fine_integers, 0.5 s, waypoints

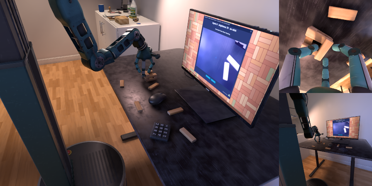R 474 158 793, 0 0 -100, -100 -6 0, 46, tips 0 -32 152, 27 16 152, -27 15 152. Base. Camera 82 -748 1282, 31 78 -55, 93 -37 0
47442,15844,79330,-22816,21593,-35,4594,0,-3204,15205,2687,1551,15222,-2662,1537,15212,0,0,0

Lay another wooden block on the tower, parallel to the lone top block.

47449,15809,85342,-22793,21626,-11,4647,0,-3200,15210,2713,1593,15233,-2642,1492,15183,-4,0,1
